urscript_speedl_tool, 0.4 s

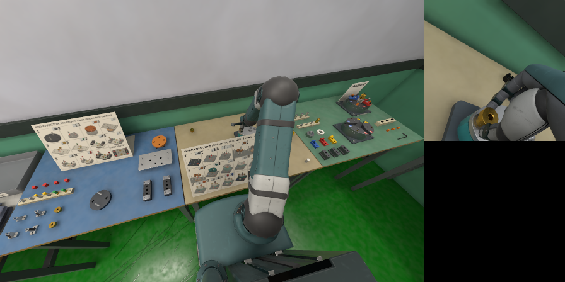R 201 724 652, 0 100 0, 13 0 99, 10, tips 11 29 125, 18 65 126, 6 45 71. Base. Camera 818, 0 80 60, 100 0 0

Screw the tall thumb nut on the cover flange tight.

speedl(in_tool([0.000, 0.000, 0.000, 0.00, 0.00, 0.00]), a=5)
rq_move(206)
set_thumb([-0.010, -0.056, 0.010])
set_index([-0.008, 0.058, 0.012])
set_middle([0.000, 0.000, 0.000])
set_base([0.000, 0.000, 0.000])
